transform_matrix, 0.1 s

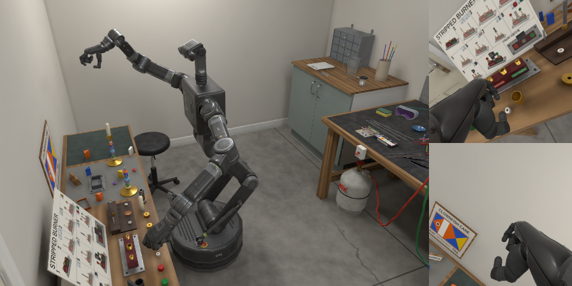R 560 -204 1382, 40 16 -90, 89 16 42, 22, tips 16 21 106, 17 72 108, 6 43 74, -10 40 66, -22 39 60. L 426 696 899, 5 -3 -100, -99 -11 -4, 16, tips 17 -25 106, 17 -69 108, 6 -43 74, -10 -40 66, -22 -39 60. Base. Camera 522 1670 1943, -29 -81 -51, -94 34 -1
right matrix: -0.210 0.892 0.401 0.560 0.975 0.158 0.159 -0.204 0.078 0.424 -0.902 1.382; gripper: 0.022; thumb: 0.016 0.021 0.106; index: 0.017 0.072 0.108; middle: 0.006 0.043 0.074; ring: -0.010 0.040 0.066; little: -0.022 0.039 0.060
left matrix: 0.106 -0.993 0.046 0.426 -0.994 -0.107 -0.028 0.696 0.033 -0.043 -0.999 0.899; gripper: 0.016; thumb: 0.017 -0.025 0.106; index: 0.017 -0.069 0.108; middle: 0.006 -0.043 0.074; ring: -0.010 -0.040 0.066; little: -0.022 -0.039 0.060
base: 0.000 0.000 0.000

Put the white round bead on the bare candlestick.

right matrix: -0.210 0.892 0.401 0.560 0.975 0.158 0.158 -0.204 0.077 0.424 -0.902 1.382; index: 0.016 0.072 0.108; little: -0.021 0.039 0.060
left matrix: 0.173 -0.984 0.047 0.423 -0.985 -0.173 0.010 0.709 -0.001 -0.048 -0.999 0.884; index: 0.017 -0.068 0.107; ring: -0.010 -0.040 0.065; little: -0.021 -0.039 0.059
